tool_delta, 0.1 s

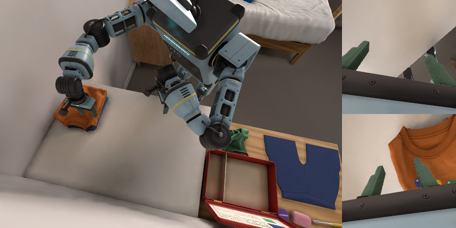R -369 774 372, 0 100 -9, -98 2 21, 58. L -11 755 437, -8 100 -3, -30 1 95, 110. Base. Camera 915, 4 90 44, 100 -5 0

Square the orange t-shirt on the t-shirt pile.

R486495484499499500508 L500500500
